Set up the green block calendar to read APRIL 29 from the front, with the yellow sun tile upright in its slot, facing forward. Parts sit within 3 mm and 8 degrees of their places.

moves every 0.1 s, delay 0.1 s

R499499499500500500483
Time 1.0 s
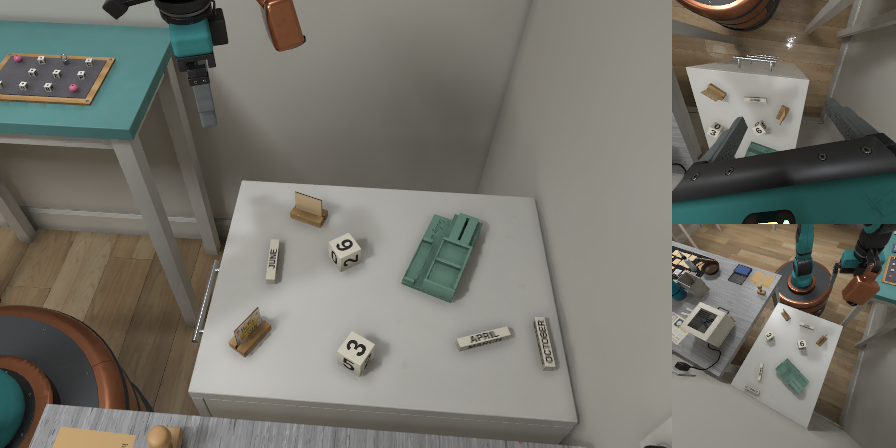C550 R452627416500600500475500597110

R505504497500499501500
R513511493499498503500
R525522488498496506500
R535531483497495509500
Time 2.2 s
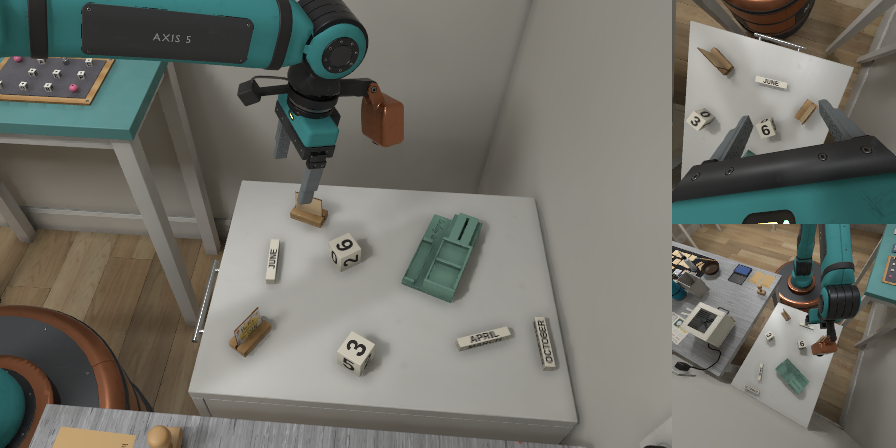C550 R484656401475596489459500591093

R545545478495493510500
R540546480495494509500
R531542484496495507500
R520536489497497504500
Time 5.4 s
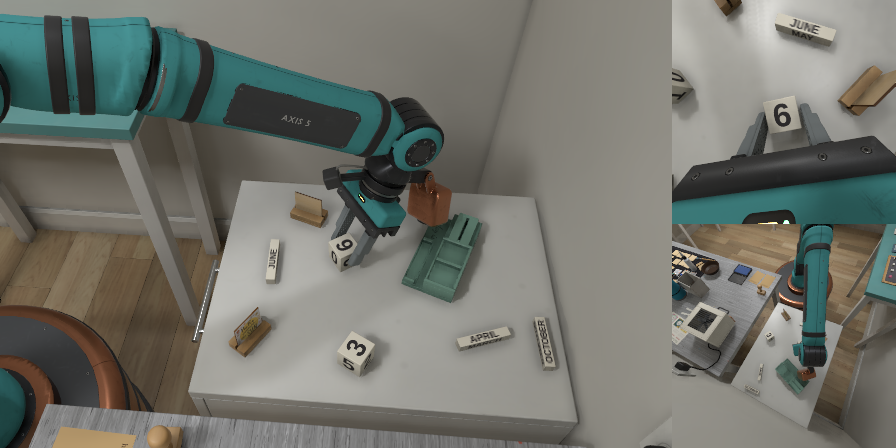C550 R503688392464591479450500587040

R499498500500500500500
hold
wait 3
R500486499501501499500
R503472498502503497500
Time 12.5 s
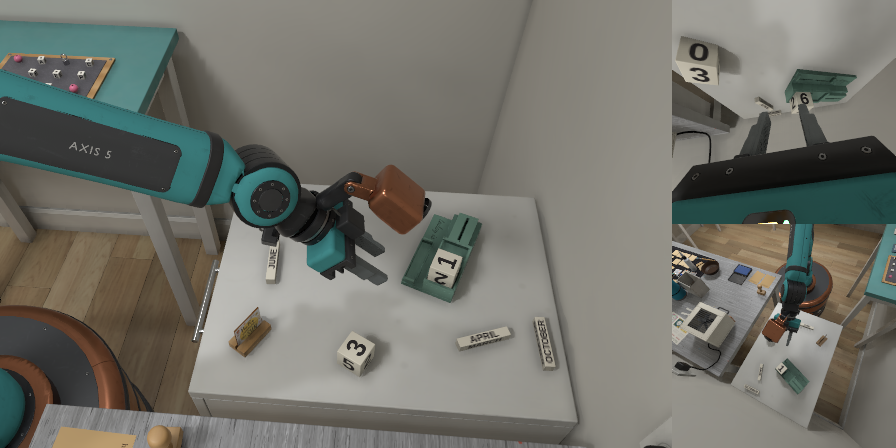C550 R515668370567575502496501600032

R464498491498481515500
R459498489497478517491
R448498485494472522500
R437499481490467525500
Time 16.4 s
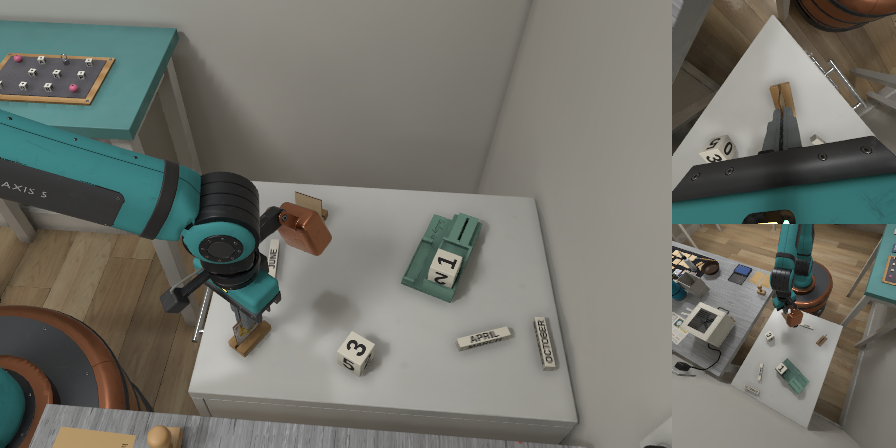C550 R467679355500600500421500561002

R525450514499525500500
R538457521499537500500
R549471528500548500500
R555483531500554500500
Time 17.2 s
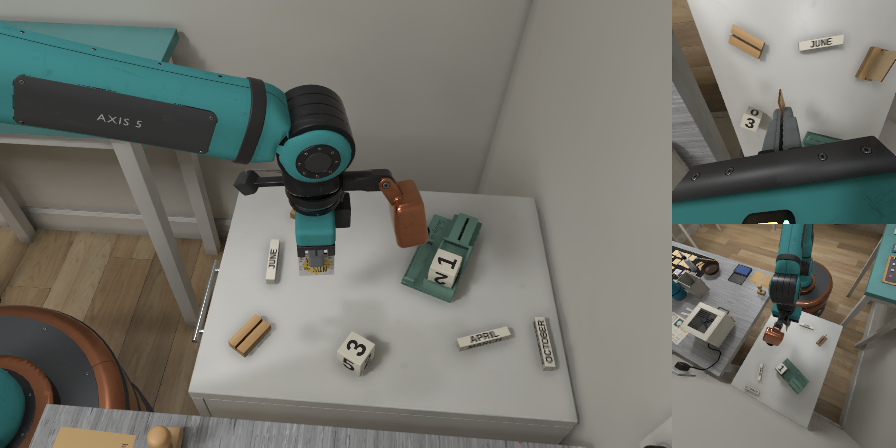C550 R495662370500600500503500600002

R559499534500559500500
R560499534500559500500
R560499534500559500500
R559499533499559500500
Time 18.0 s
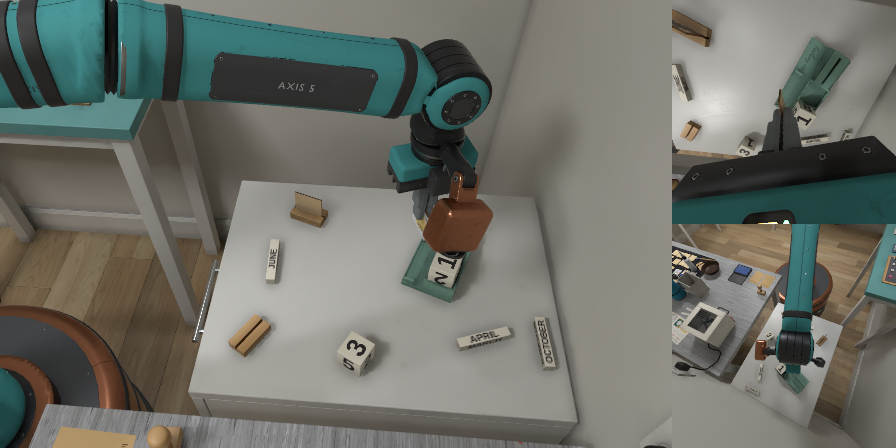C550 R534662391499600499598501520002

R551517528500551499500
R542529523500542500500
R527534515500527500500
R514531508500515500500
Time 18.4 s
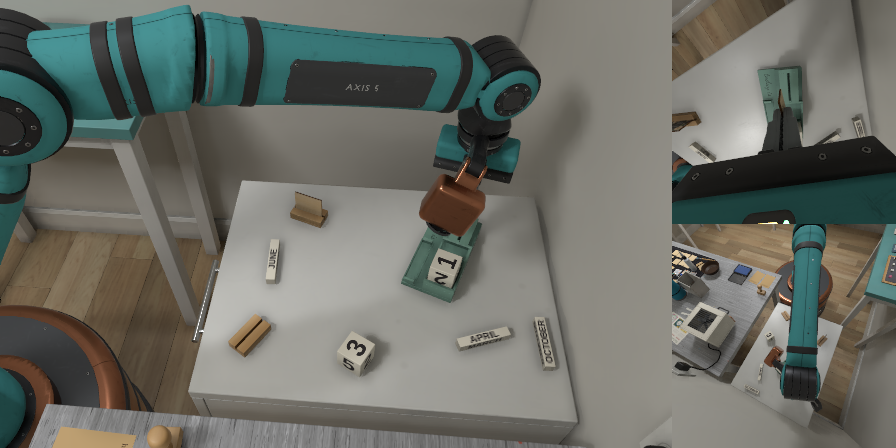C550 R551668400499600499594501465002

R505519503
hold
R500502500
R499500500
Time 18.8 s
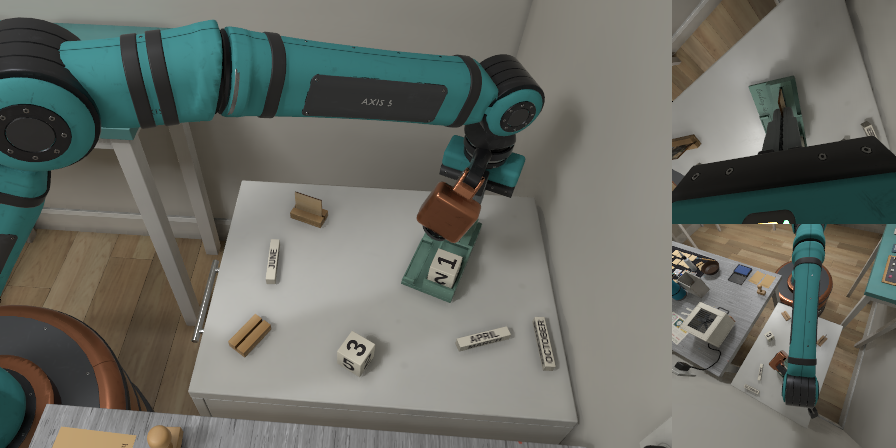C550 R553675402499600500590501457002

hold
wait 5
R499500500
R499501499501501499500
R499503499
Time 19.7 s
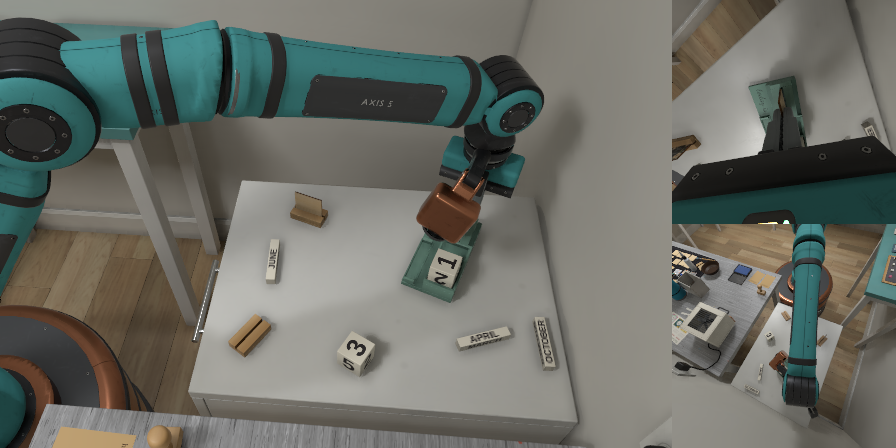C550 R553675402499600499590501457002

R499503499
R500503500500500500500
R500504500
R500505500
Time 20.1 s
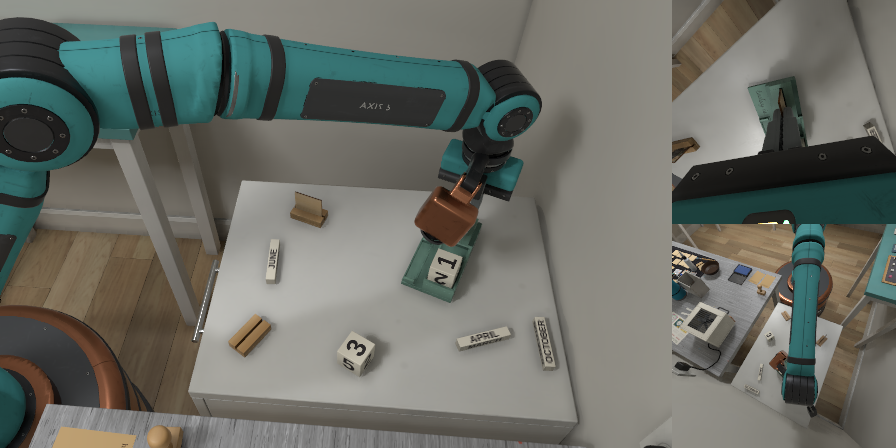C550 R553676402500600500590500456002

R499505500
hold
R499501500
hold
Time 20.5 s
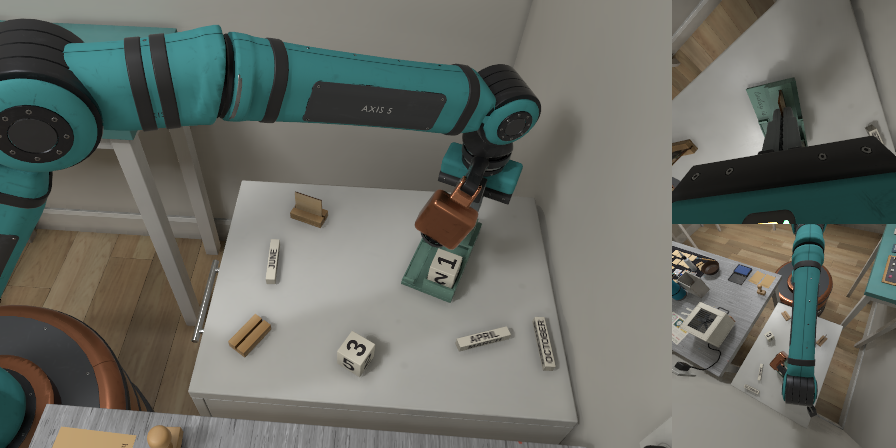C550 R553678402500600500590500457002

hold
R499500500500500500510
R499500500500500500509
hold
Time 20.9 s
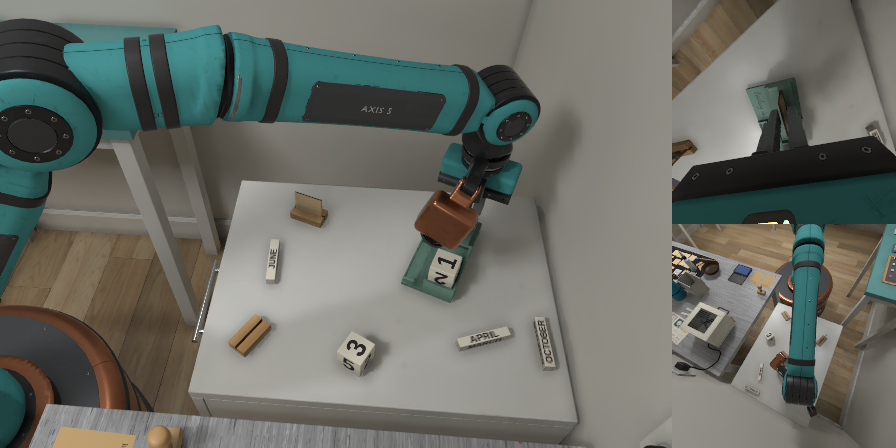C550 R553678402500600500590500457012

hold
hold
hold
R499486499
R497475497
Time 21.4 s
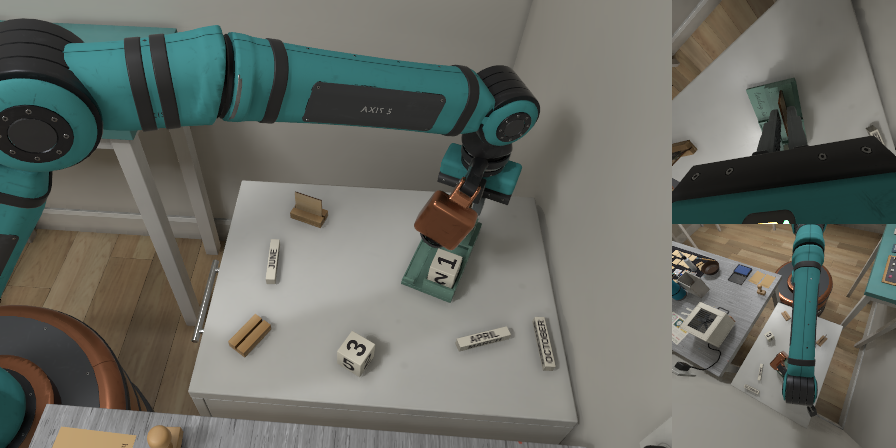C550 R553678402500600500590500457011

R488467485500501500500
R476468472500502500517
R466477459500503500500
R460486452500503500520
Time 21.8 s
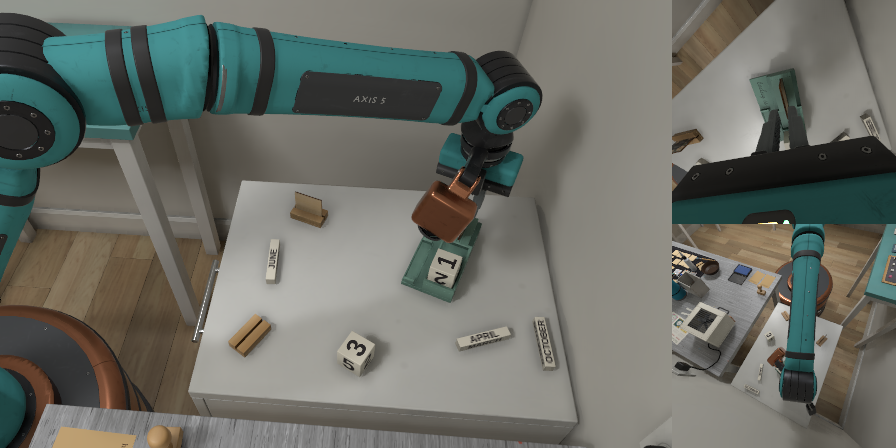C550 R550670398500600500590500456023

R457493449500504500500
R456497448500504500517
R455498447500504500500
R455499447500503500500
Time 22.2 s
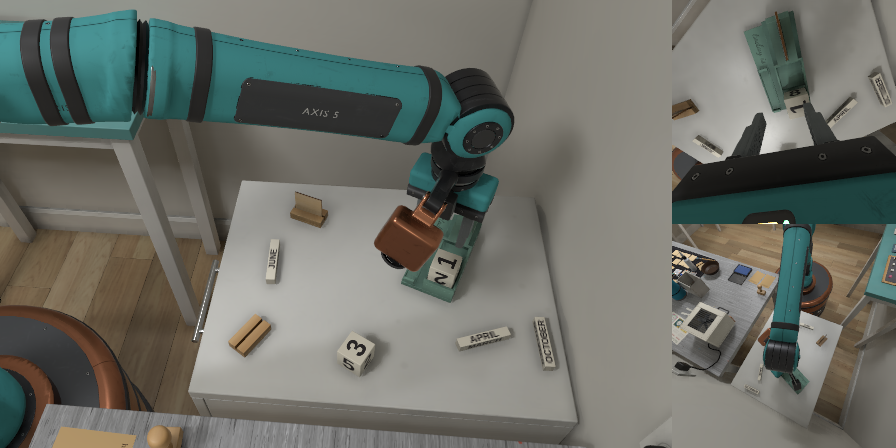C550 R537667382500600501588500452061

R455499447499503500500
R455500447499504500500
R456504448499504500500
R457509449500504501500
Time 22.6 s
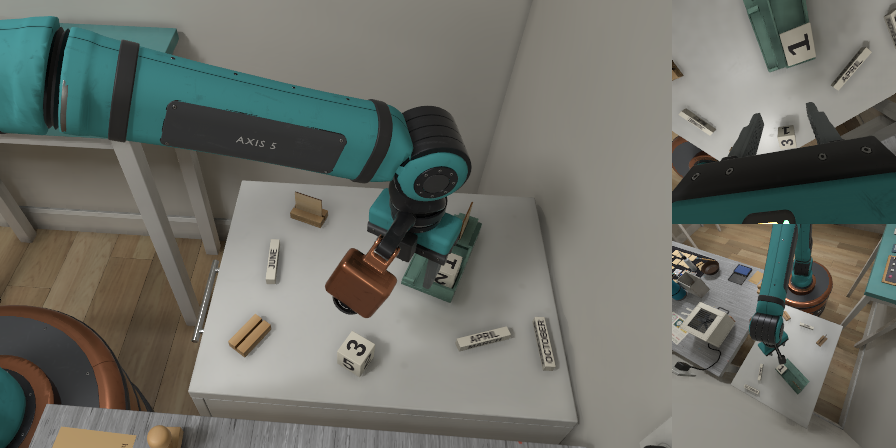C550 R523667365500600501586500449060

R461519454500503501500
R466527461499503501500
R476530473499502500500
R486527485
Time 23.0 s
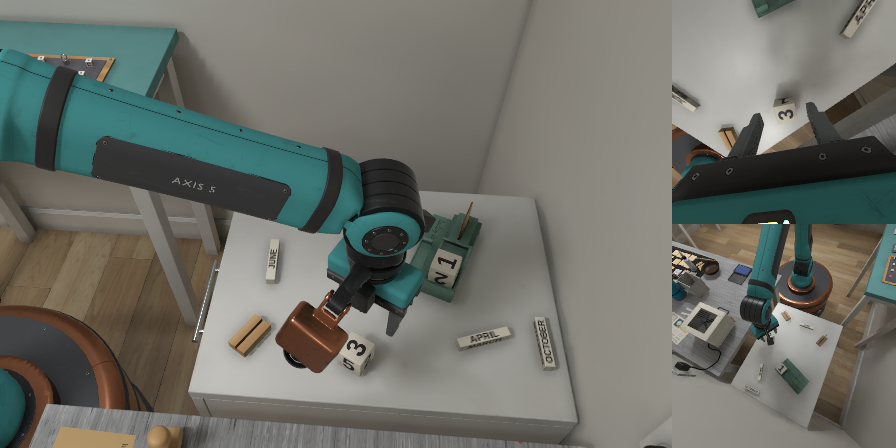C550 R510673350500600501584501446060

R494517494
R497508498
hold
hold
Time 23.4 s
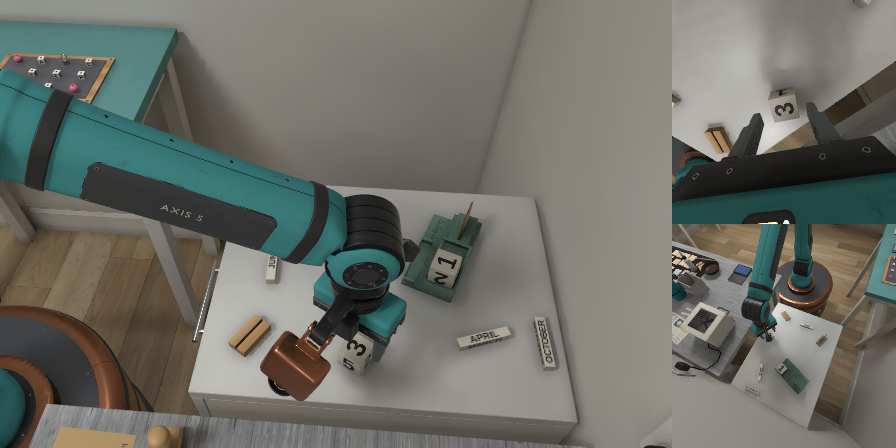C550 R506680346500600500583500445060

hold
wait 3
R499506501
R499514501
R499519500
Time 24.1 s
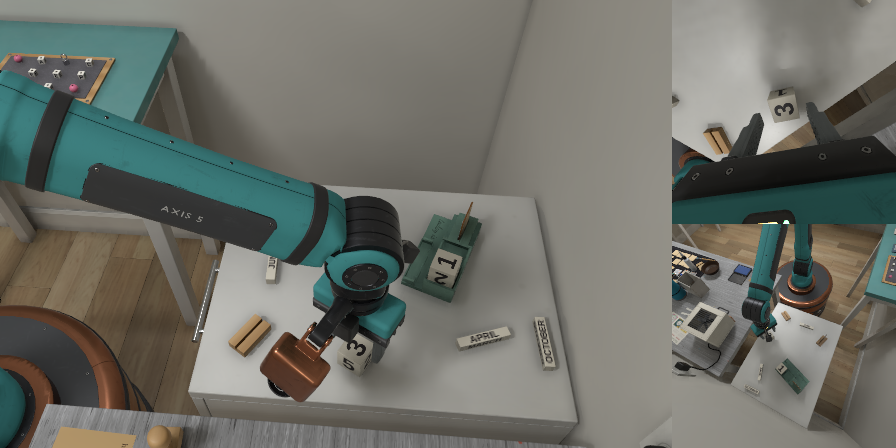C550 R506681346500600500583500445060

R499519500
R499515500
R499511500
R500506500
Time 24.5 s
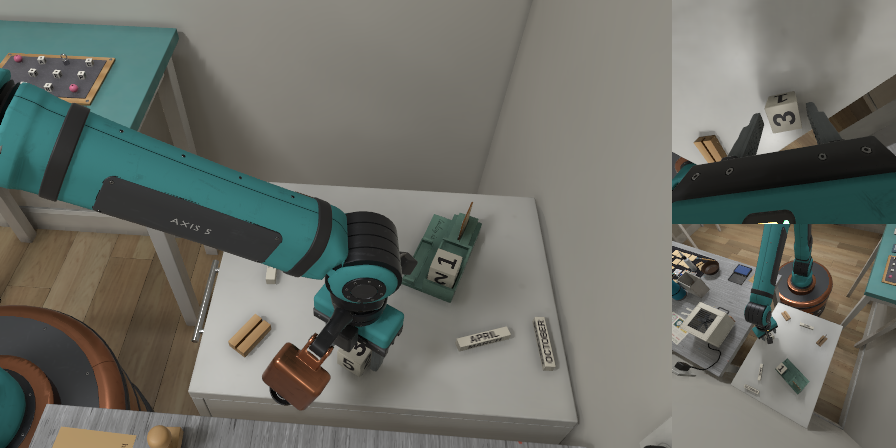C550 R506687346500600500583500445060

hold
hold
R499499501500500500469
hold
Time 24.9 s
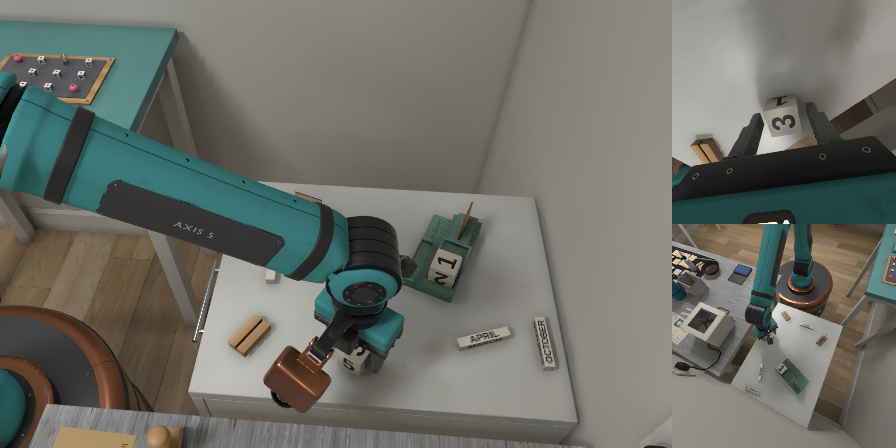C550 R506689346500600500583500445060

hold
hold
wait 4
R499484500
R500469501500497500500
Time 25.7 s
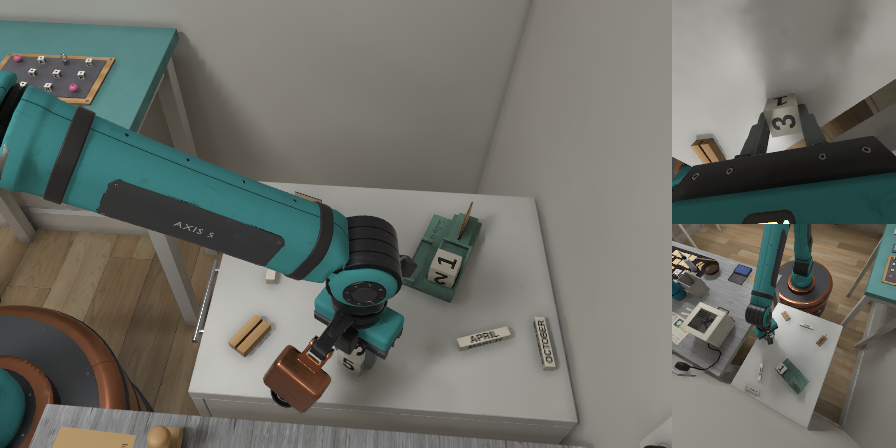C550 R506689346500600500583500445039

R504450505500490500500
R508439510500480500500
R515441517500465500500
R520449523500452500500
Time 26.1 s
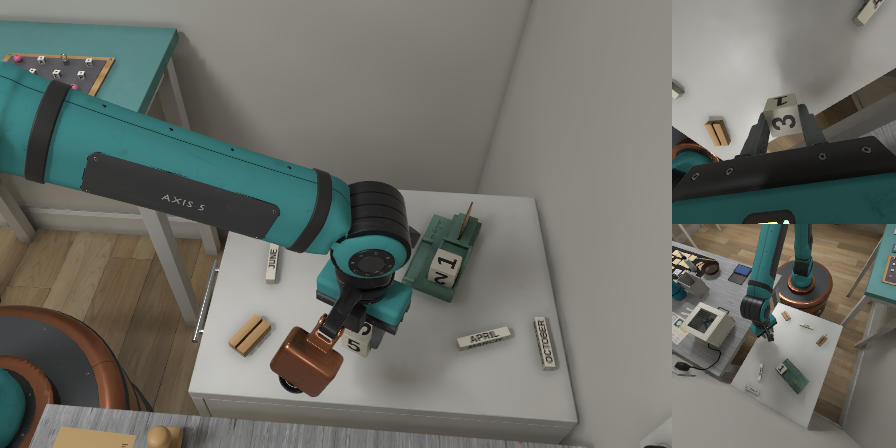C550 R508673348500600500590500457039

R524465527500443500500
R526479529500439500500
R526490530500437499500
R526496529501437499500
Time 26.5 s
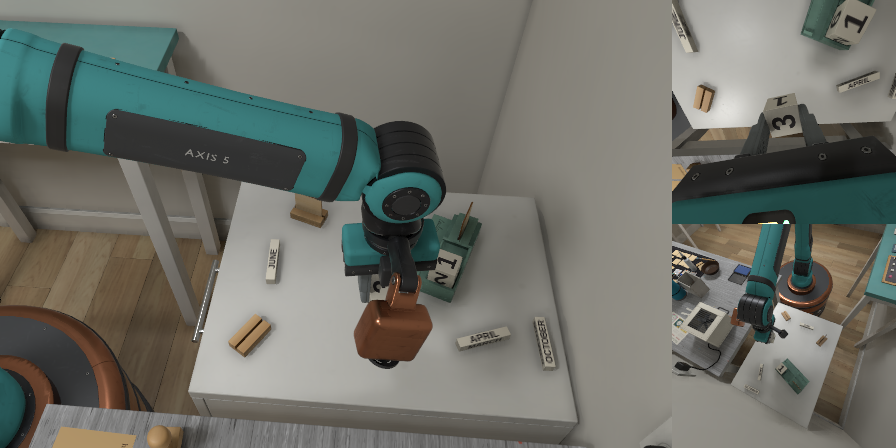C550 R516662356499600499598501518039

R526498530501437499500
R526499530501437500500
R526499530501437500500
R526499530501437500500
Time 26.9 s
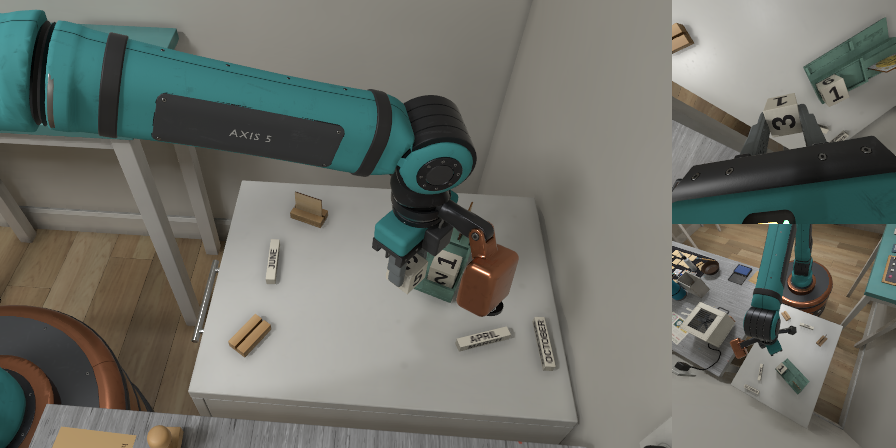C550 R525662366499600499562501578039

R526498529501437499500
R526499529501437499500
R526499530501437499500
R526500530501437500500
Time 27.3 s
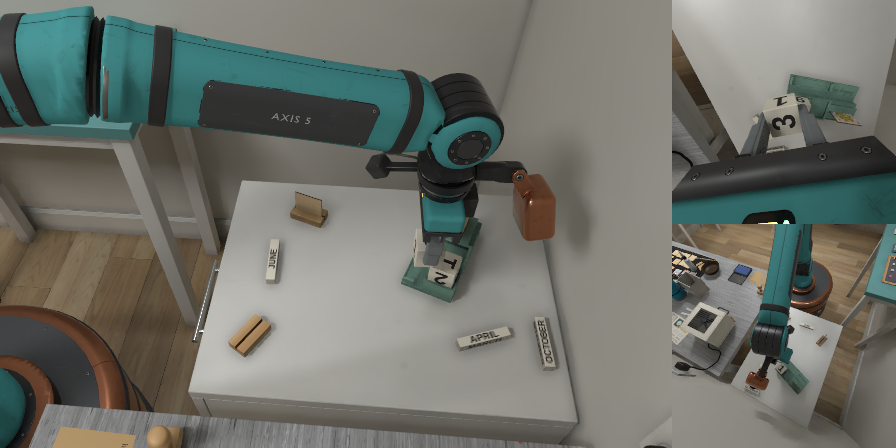C550 R534662375500600500495500600039

R526502530501436500500
R526508529501438500500
R523524526501444500500
R519539521501453500500
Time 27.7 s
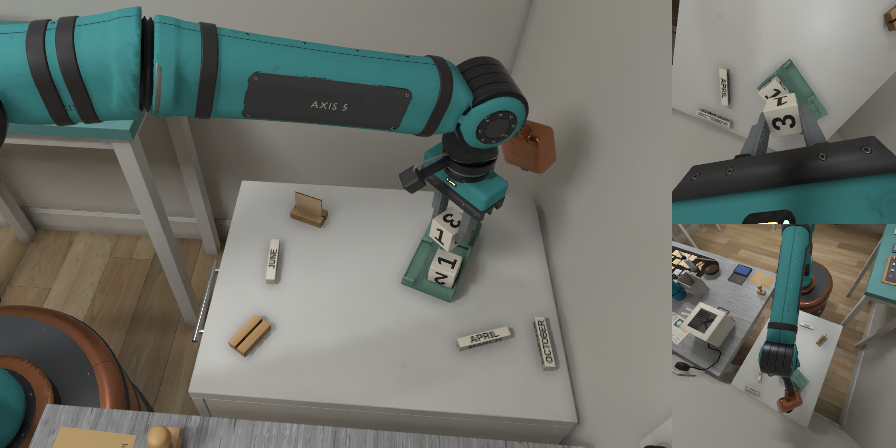C550 R543664385500600500431500572039

R512544514500469500500
R506537508500483499500
R502523503
hold
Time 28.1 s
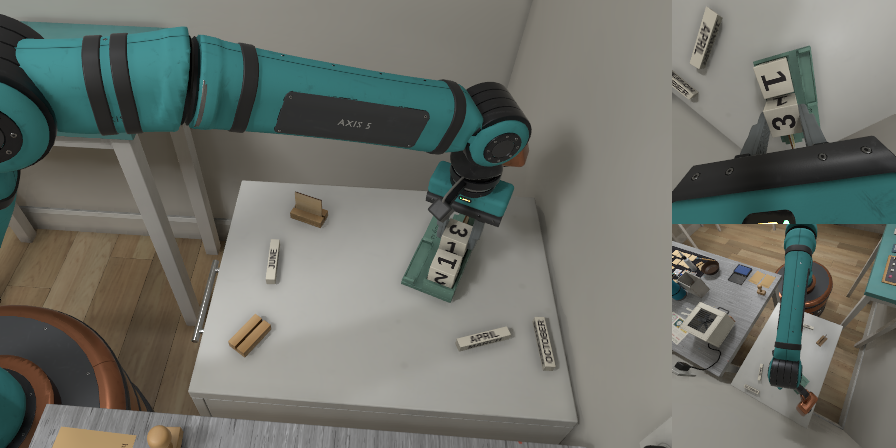C550 R547677389500600500410500544039

hold
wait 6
R499499500
R499500500501500500500
R499501500
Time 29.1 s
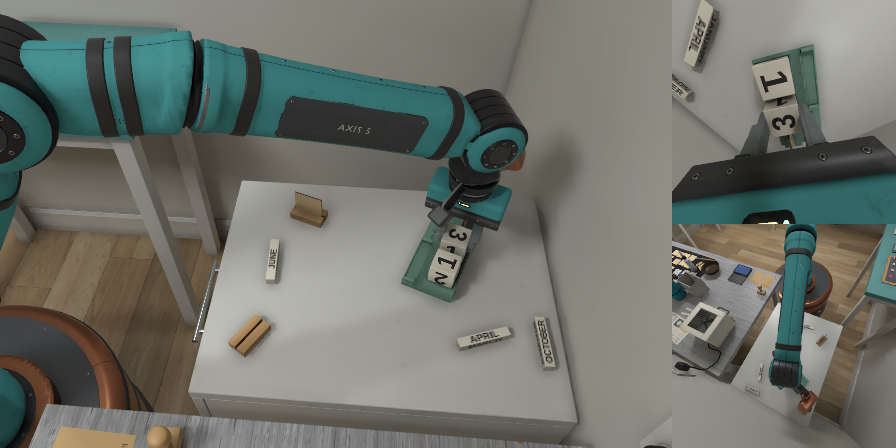C550 R547679389500600500410500544039

R499502499
R499503499
R499504500
R499504500
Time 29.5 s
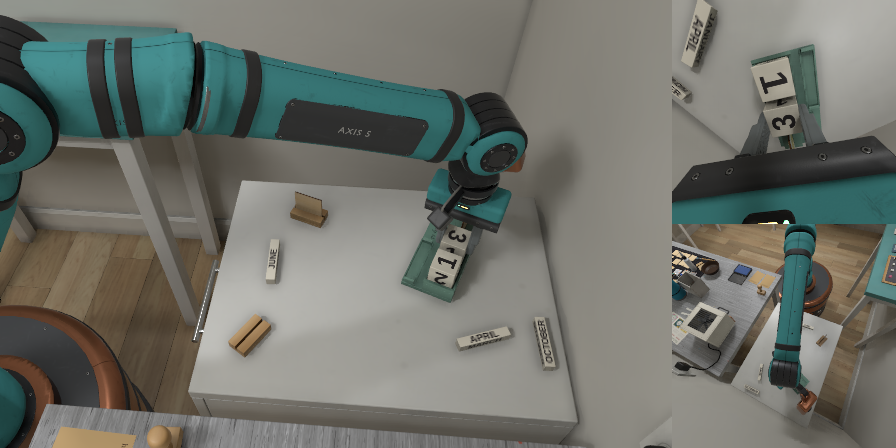C550 R547680389500600501410500544039

R499505500
R499504500
hold
R499501500
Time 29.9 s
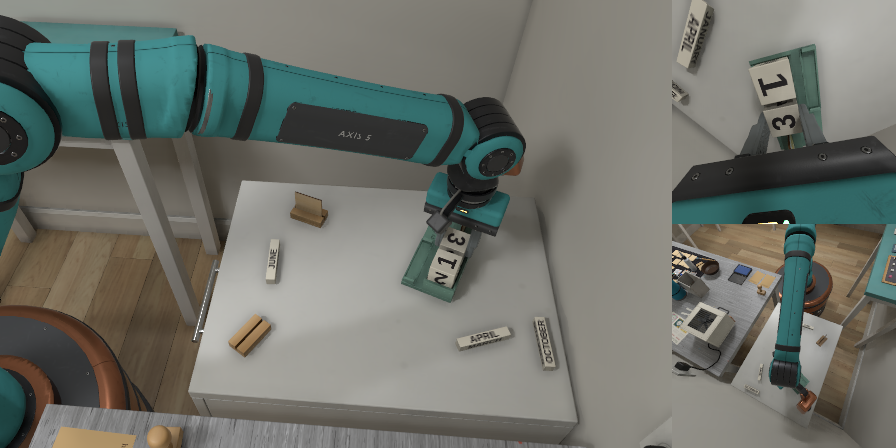C550 R547682389500600501410500544039

hold
hold
R499499500500500500510
R499499500500500500509
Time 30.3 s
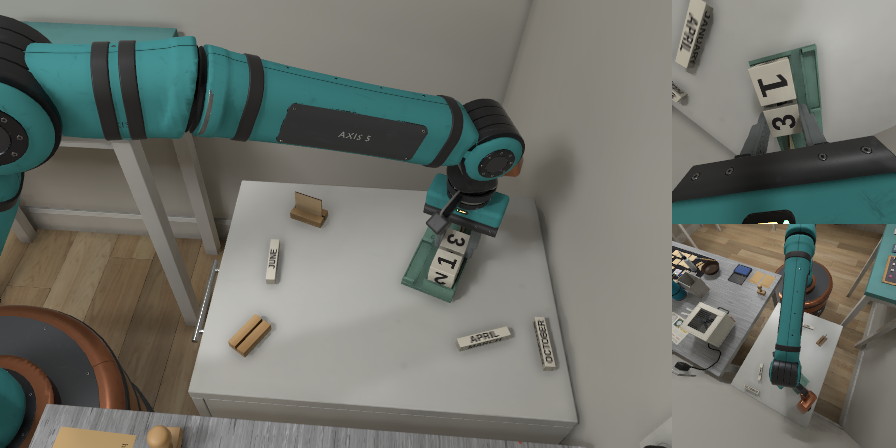C550 R547682389501600501410500544040

hold
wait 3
R499486500
R500474497500498500500
R503464484500491500500
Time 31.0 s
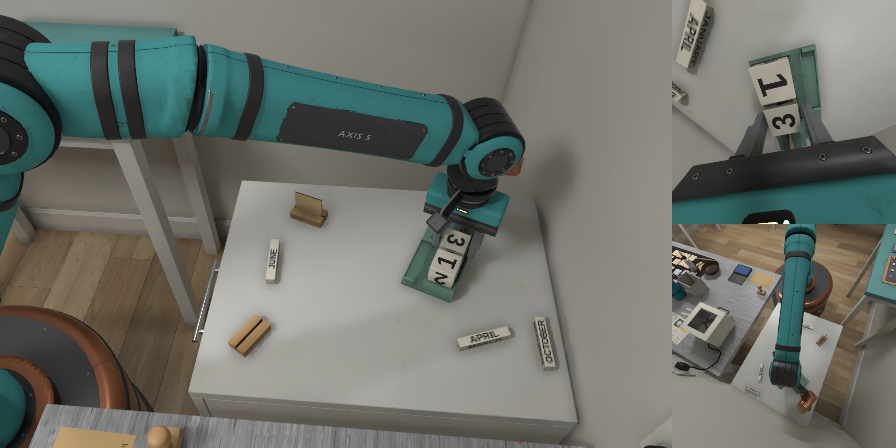C550 R547681389500600501410500544048

R507464467500482500518
R510473450500472500500
R513486439500466500536
R513500434500463500500
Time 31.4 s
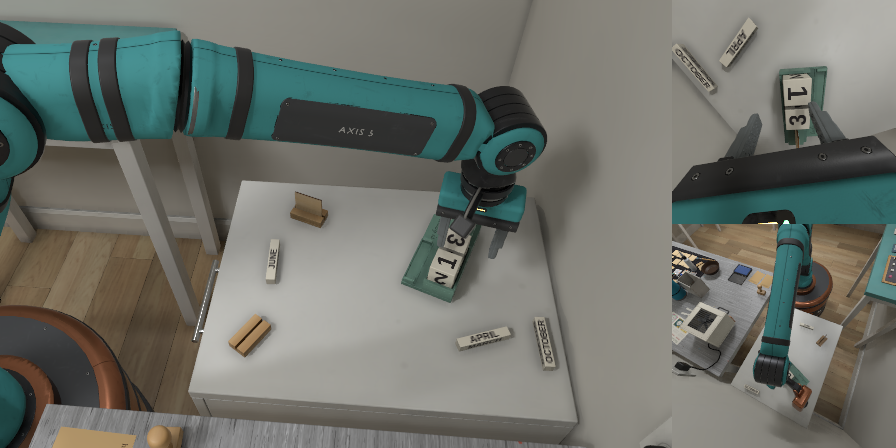C550 R549670379500600501403500523077

R514512435499464500518
R511526445499469500500
R508537457499476500500
R505540474499484500500
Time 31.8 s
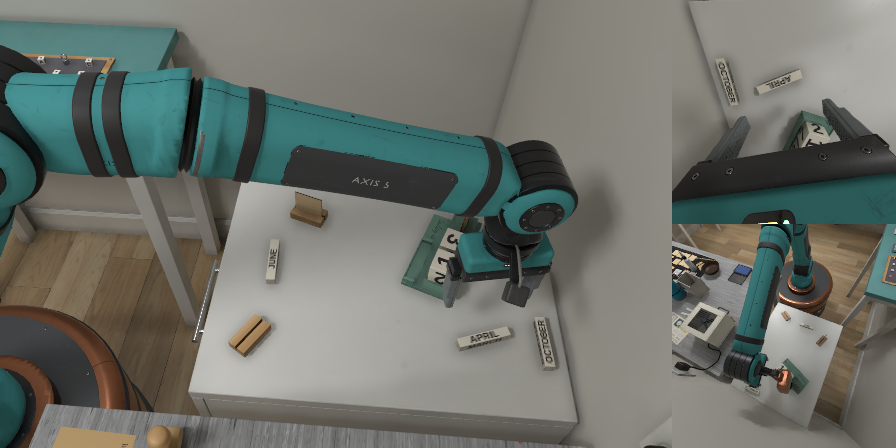C550 R554675359500600501401500485102

R502534486
R500520495
hold
R499502500500500500500
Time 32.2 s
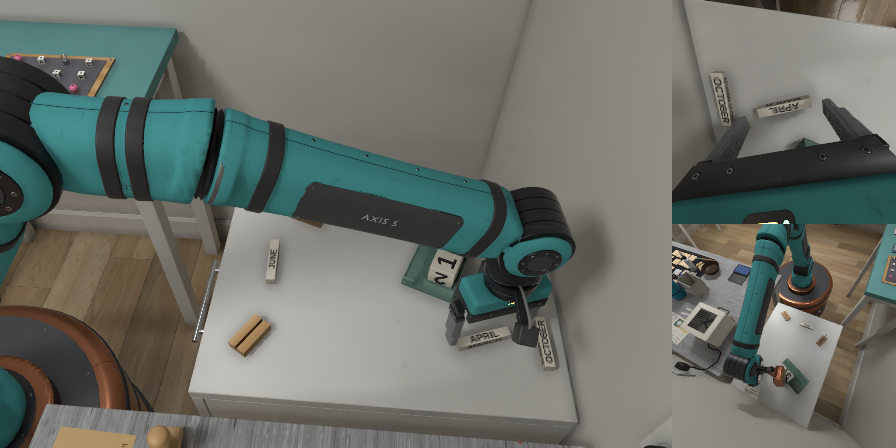C550 R555686354500600500403500474102

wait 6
R499498501
hold
hold
R499499501
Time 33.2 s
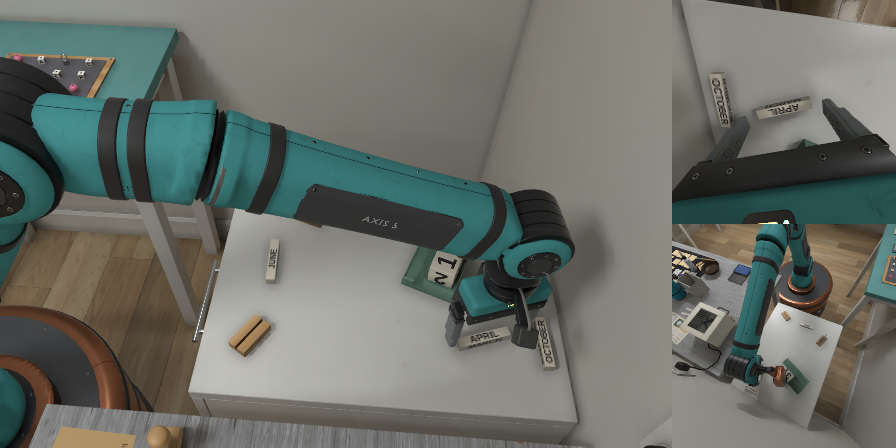C550 R555686354500600500403500475102

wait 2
R499506500
R499512500
R499515500
R499513500
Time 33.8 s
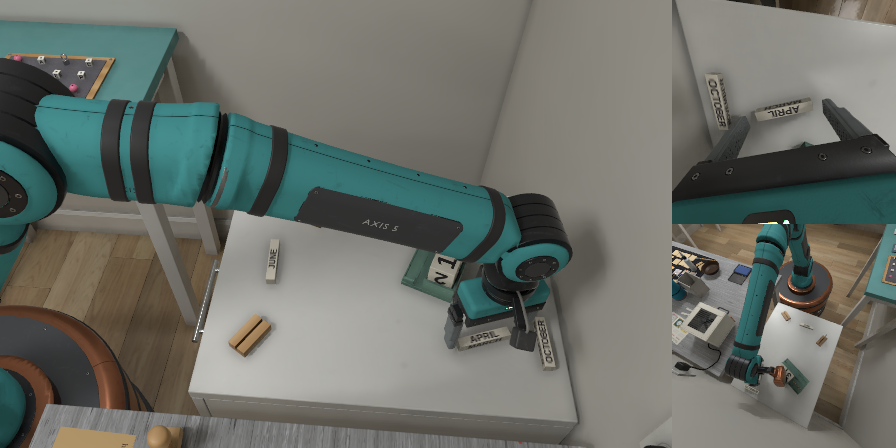C550 R555689354500600500403500475102

hold
R499503501
R499500501
R499499501500500500469
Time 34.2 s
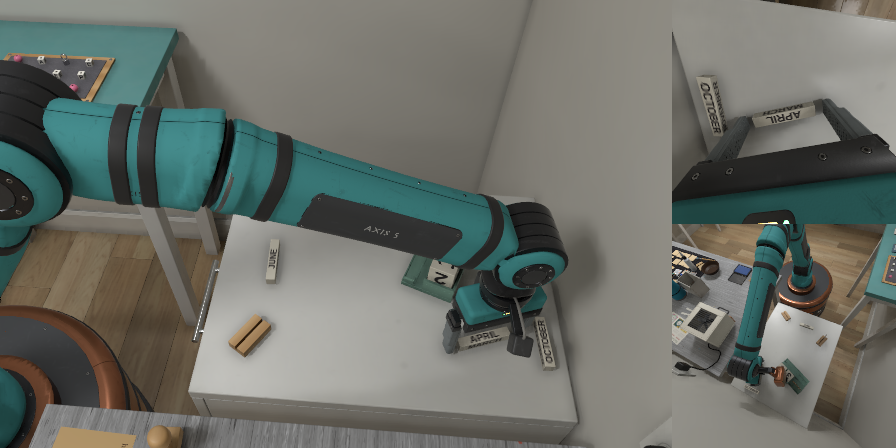C550 R555692354500600500403500475102

hold
hold
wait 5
R497488498500503499500
R493479495500507499500
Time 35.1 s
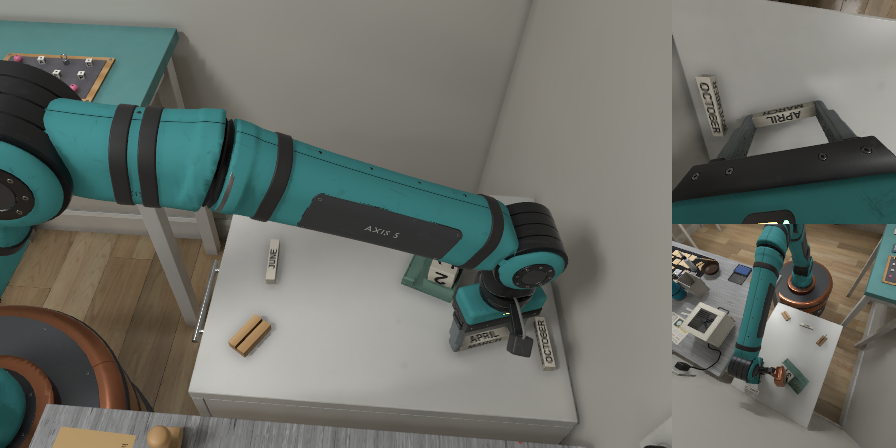C550 R555692354500600500403500475081

R483475487500520500500
R473480478500533500500
R465489471500543500500
R462498469500546500500
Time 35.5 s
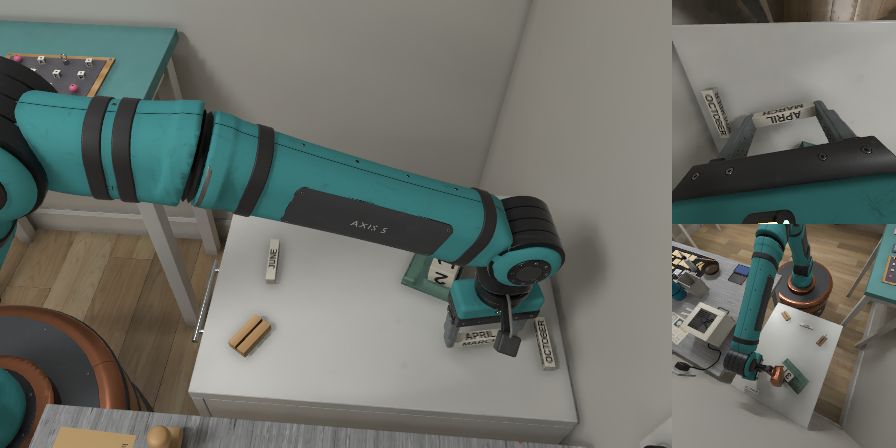C550 R551686350500600500400500493081

R468509474500539500500
R477518481499528500500
R486519490499516500500
R493515496
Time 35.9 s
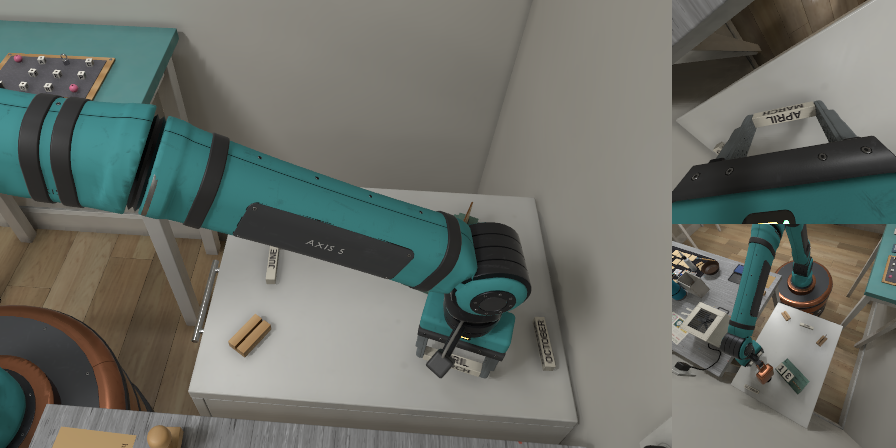C550 R540688341500600501407500537081

R497508499
hold
hold
hold
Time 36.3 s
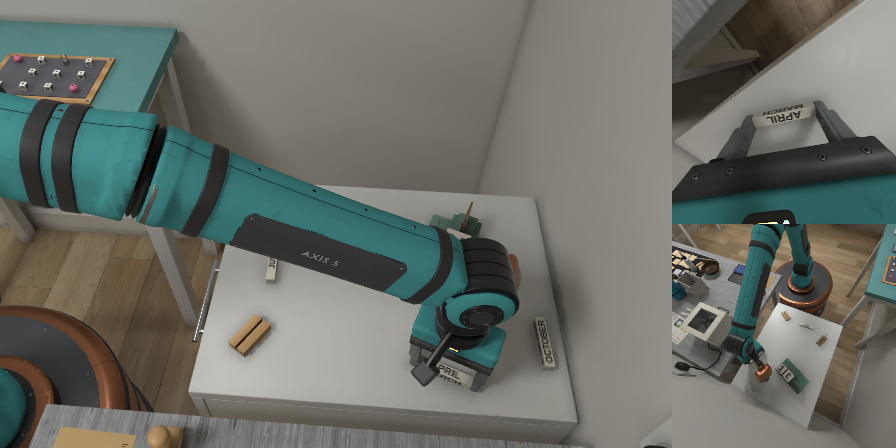C550 R539692340500600500410500543081

R499499501500500500510
R499499501500500500509
hold
hold
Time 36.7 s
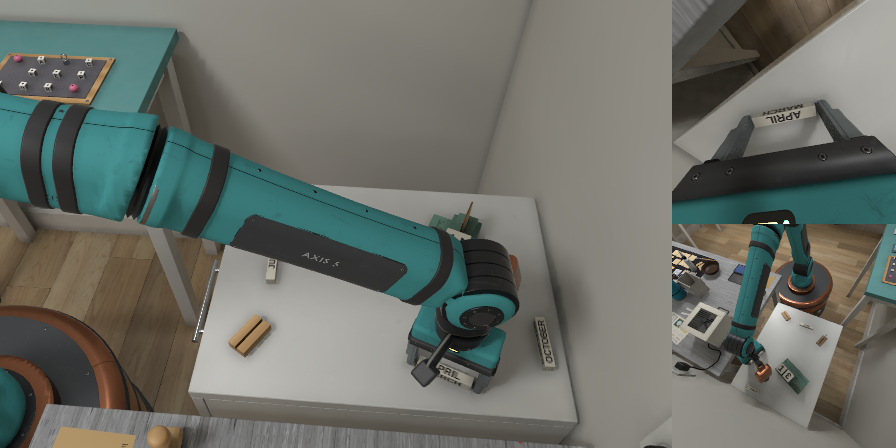C550 R539692340500600500410500543090

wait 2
R499496501495500502504
R500495502489500505500
R501494503481500509500
R501494504476500511500
R501494504473500512500
